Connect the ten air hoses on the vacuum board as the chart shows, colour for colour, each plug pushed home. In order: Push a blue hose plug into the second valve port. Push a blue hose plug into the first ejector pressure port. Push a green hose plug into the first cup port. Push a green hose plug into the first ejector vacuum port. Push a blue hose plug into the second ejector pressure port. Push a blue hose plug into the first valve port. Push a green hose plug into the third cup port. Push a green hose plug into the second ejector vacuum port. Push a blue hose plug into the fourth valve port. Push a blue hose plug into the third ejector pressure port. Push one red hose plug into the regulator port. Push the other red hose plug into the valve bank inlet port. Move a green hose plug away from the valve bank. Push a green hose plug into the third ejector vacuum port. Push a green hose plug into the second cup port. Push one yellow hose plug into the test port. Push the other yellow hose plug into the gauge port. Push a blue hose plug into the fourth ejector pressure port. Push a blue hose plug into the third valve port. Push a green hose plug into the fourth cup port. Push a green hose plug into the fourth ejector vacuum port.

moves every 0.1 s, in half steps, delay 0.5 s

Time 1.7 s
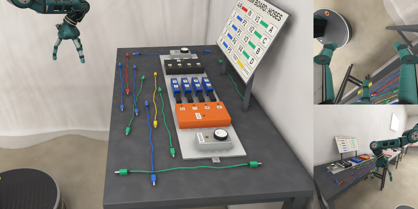C533 R395638570500600500596500528148t500416653i573542653m427542653e367560532

hold
Rt500506500i495497500m505497500
Rt500512500i490494500m510494500
Rt500511500i490494500m510494500
Rt500509500i491495500m509495500
Rt500506500i491495500m509495500
Rt500505500i491495500m509495500
Rt500505500i491495500m509495500
Rt500507500i491495500m509495500
Rt500508500i491495500m509495500
Rt500508500i490494500m510494500
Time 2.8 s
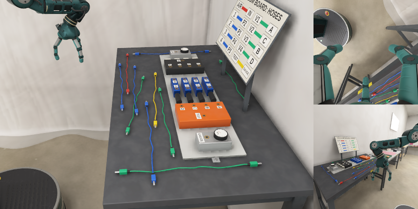C533 R395638570500600500596500528124t500430653i560535653m440535653e367560532

Rt500508500i490494500m510494500
Rt500508500i490494500m510494500
Rt500508500i490494500m510494500
Rt500508500i489494500m511494500
Rt500511500i489494500m511494500
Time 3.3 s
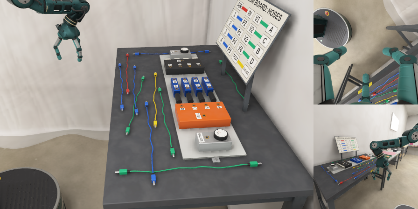C533 R395638570500600500596500528096t500440653i547527653m453527653e367560532

Rt500512500i489493500m511493500
Rt500513500i489493500m511493500
Rt500513499i494497499m506497499
Rt500513499i494497499m506497499
Rt500513500
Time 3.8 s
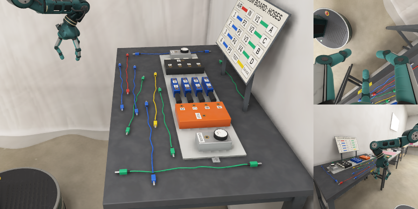C533 R395638570500600500596500528064t500452653i532518653m468518653e367560532

Rt500503498i492496497m508496497
Rt500513494i479488489m521488489
Rt500501500i500500501m500500501
Rt500510497i493496496m507496496
Rt500494503i511506505m489506505
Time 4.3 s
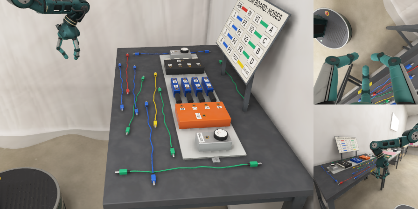C533 R395638570500600500596500528033t500472652i520511652m480511652e367560532

Rt500499501i503502501m497502501
Rt500496503i508505504m492505504
hold
hold
hold
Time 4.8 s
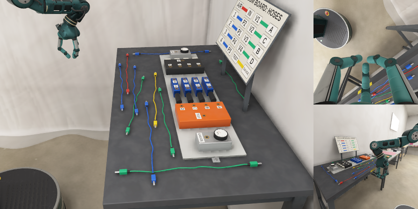C533 R395638570500600500596500528010t500483649i510506648m490506648e367560532

B501500501
B509500505
B523500512
B538501519
B550501525
R510506505 B557501528
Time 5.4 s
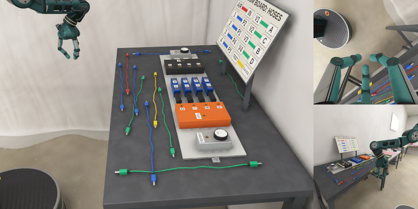C533 R395638570500600500596500528025t500479652i518510652m482510652e367560532

B559502529
B556502529
B548501524
B536501517
B522500511
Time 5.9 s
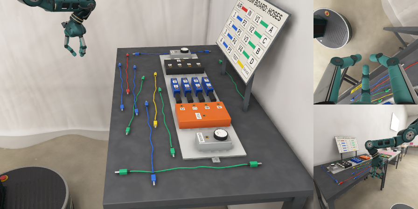C533 R404638579500600501594500533025t500479652i518510652m482510652e378560539

B510500504
B508500500
B515500499
B526500499
B535500500
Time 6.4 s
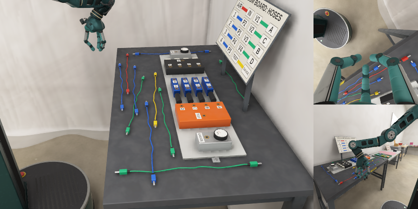C533 R421639597499600500591501542025t500479652i518510652m482510652e398560555

B544500500
B552500500
B559500499
B563500499
B567500500
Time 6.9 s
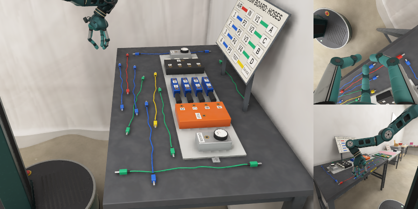C533 R426637600500600501591499542025t500479652i518510652m482510652e405560559

B570500500
B571500500
B570500499
B568500499
B564500499
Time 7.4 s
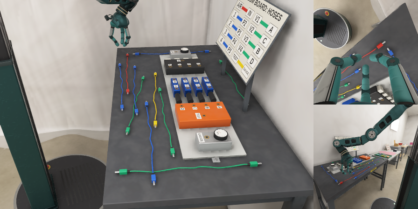C533 R453638613500600500591500542025t500479652i518510652m482510652e431560570

B559500500
B553500500
B546500500
B538500500
B529500500
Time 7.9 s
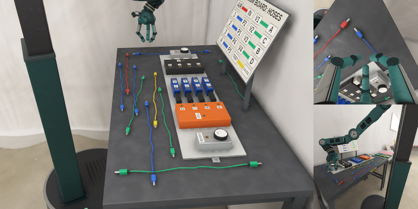C533 R487638628500600500591500542025t500479652i518510652m482510652e464560586

B520500500
B510500500
hold
R496498498
hold
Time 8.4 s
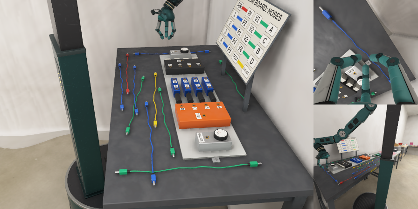C533 R512639640499600500591501542025t500479652i518510652m482510652e489560597

hold
hold
hold
hold
hold
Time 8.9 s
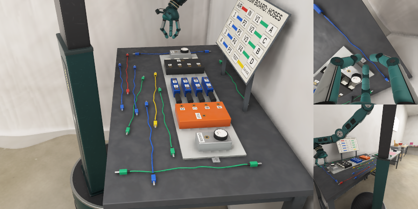C533 R516638641500600500591500542025t500479652i518510652m482510652e494560599

R504500500500488493500
R514504500499474487500
R524508501496460479500
R533508503495448473500
R536508501494438471500
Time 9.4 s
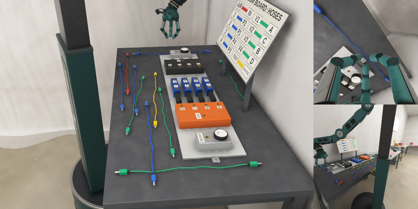C533 R516638642500600500591500542025t500479652i518510652m482510652e494560599

R540508501490432469500
R541508498487428468500
R539506499484426470500
R541504498480428472500
R541502498479428473500
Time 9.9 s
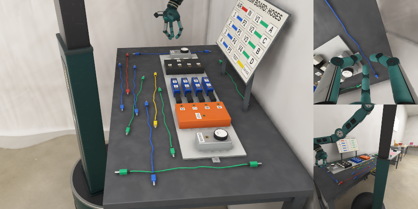C533 R521640642514599500575489565025t500479652i518510652m482510652e491560601

R540502496475428475500
R539498494472430475500
R537496495468432475500
R537494495465432475500
R537492495462434474500
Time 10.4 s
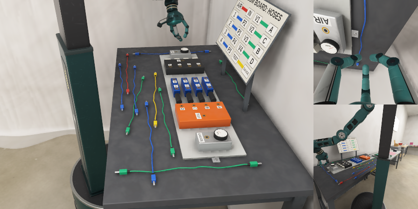C533 R533641642538592506516487598025t500479652i518510652m482510652e484564601

R536490494461436475500
R535490495459436476500
R535490495458438474500
R533488493457438473500
R532486494457440473500
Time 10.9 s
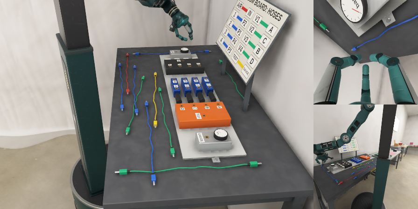C533 R544640641551585511454517587025t500479652i518510652m482510652e479570595

R529486494459446476500
R525488494464454480500
R518492496472464485500
R512494497480474487500
R506496499490486492500
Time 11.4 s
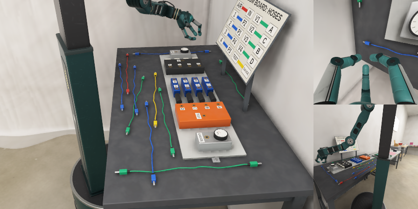C533 R554637640563577513425555535025t500479652i518510652m482510652e475575586

hold
hold
hold
R500504500
R500518500e500516500
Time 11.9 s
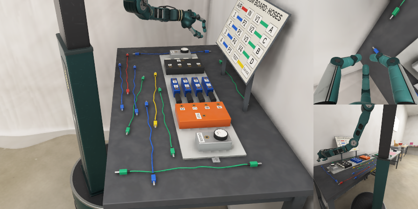C533 R560634639570570515431571487025t500479652i518510652m482510652e474579578

R500534500e500534500
R500548500e501542502
R501550502e503540505
R501548502e503540505
R500542500e500542500
R499538498e498544497
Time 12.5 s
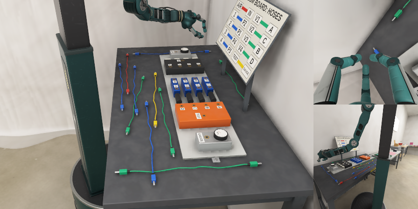C533 R560635639570569516432572485025t500479652i518510652m482510652e474580577

R499526498e496544493
hold
hold
hold
R500502500
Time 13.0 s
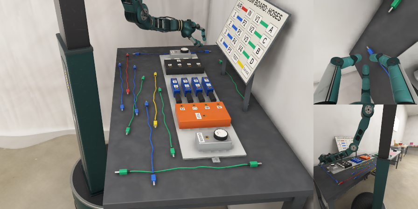C533 R560648639570569516432572485025t500479652i518510652m482510652e474591578

hold
R504502500500498500500t500499500i501501500m499501500
R514510500500492500500
R526520500500488500500
R535526499500484500500
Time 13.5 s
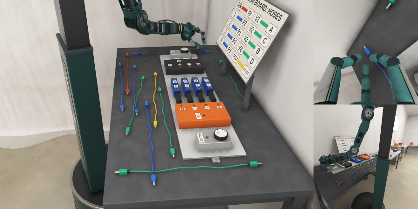C533 R560651639570569516432572485025t500479652i518510652m482510652e474597577

R536526501500482500500
R529522501500484500500
R519516500500488500500t500504500i497498500m503498500
R509512499t500505500i496498500m504498500
R502508499t500505500
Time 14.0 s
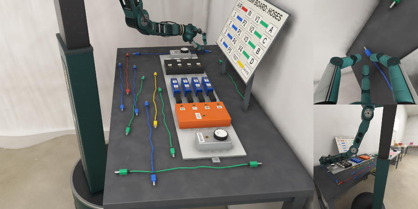C533 R563653639569569519433572481027t500478652i519511652m481511652e476596577

R499506498t500505500i496498500m504498500
R500508500t500505500i496498500m503498500
Rt500505500i501500500m499500500
R500508500499500503500t500501500i499499500m501499500
Rt500508495i488493493m512493493
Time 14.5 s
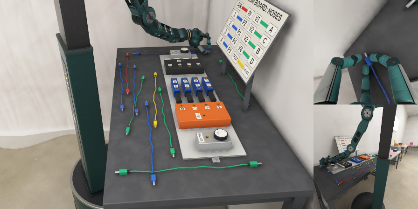C533 R570658639567569527436572473022t500481652i517510652m483510652e483593579

R499508498t500519487i474485482m526485482
R499508498t500528479i464479467m536479467
Rt500521484i464479466m536479466
Rt500517488
Rt500515490i463479466m536480467
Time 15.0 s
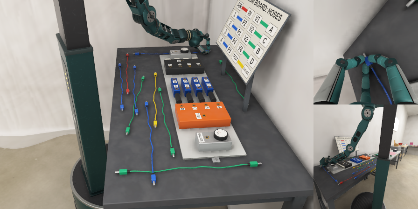C533 R570659639567569528436572474013t500488652i514508652m486508652e483593580

R501504497i463479465m536480466
R506488491500504500500t500514491i463479465m536480466
R507468481503512501500
R500446467510522505500t500513491i463480465m537480466
R484442449517530513500i462480464m537480466
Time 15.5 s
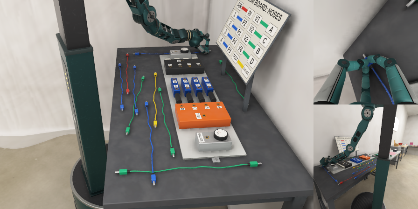C533 R570659639567569528436572474002t500499645i512507651m489507650e484593580

R469454432523540521500i462480464m537481465
R458470422524546527500i462480464m537481465
R460474414523550537500i462480464m537481466
R464468405525554548500t500512492i462480464m537481466
R464464397528552556500i462481464m538481465
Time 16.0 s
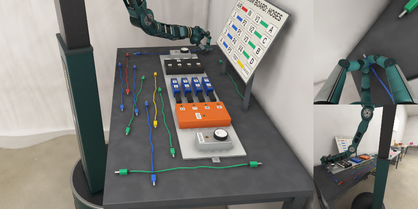C533 R571653635568570524433572482001t500500645i512507651m489507650e479596575

R462466394529546562500i462481463m538481465
R462472394529540565500i461481463m538482465
R463480393530538566500t500511492i461481463m538482464
R465486395530536566500t500511493i461481463m538482465
R466492396530536566500i461481463m538482464
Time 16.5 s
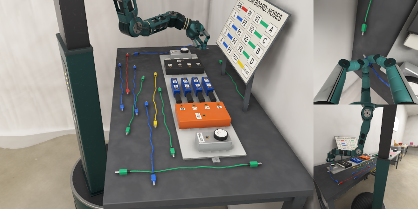C533 R561643614554583515417549527001t500500645i512507651m489507650e468600564

R467502403529532565500i461482462m539482464
R469510413527528558500t500510493i461482462m539482464
R474518436522520543500i461482462m539482464
R481526462517510527500t500510494i460482462m539482464
R488526484509504514500t500509494i460482461m539482463
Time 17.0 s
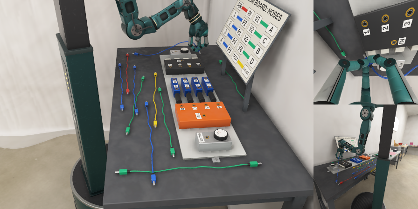C533 R550637587508595529423487563001t500500645i511507651m489507650e473600558

R492518495503502505500i460482461m539482463
R497510499t500509495i460482461m539482463
R499506498i460482461m540482463
Rt500508495i460482460m540483462
R500500500i460482460m540483462
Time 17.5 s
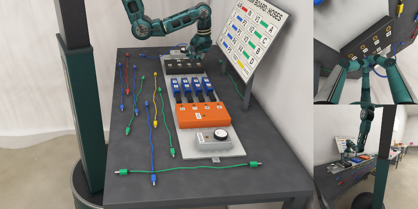C533 R541640568476582552452444567001t500500645i511507651m489507650e482598552

Rt500507496i459482460m540483462
Ri459482460m540483462
R500500500i459482459m540483461
R499506498503502498500i459482459m540483461
R496512498507504496500i459482459m540483461
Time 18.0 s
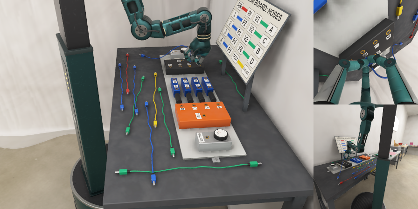C533 R540643568475581553454441567001t500500645i511507651m489507650e482598551

R496516498505504497500t500506497i459482459m541483461
R497514499i459482459m541483461
R499516498t500505497i459482459m540483461
R500516500t500505497i460483460m539484463
R499520503t500505498i460483462m541483461
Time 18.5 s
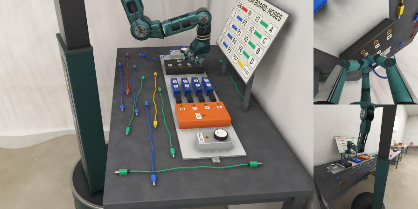C533 R540643568476580555454441566001t500500645i511507651m489506650e481598551

R499522506i460483461m541483461
R499522506i459483460m541483460
R497524507t500504498i460483461m541483460
R497524507t500516487i464479467m535480468
R497520507
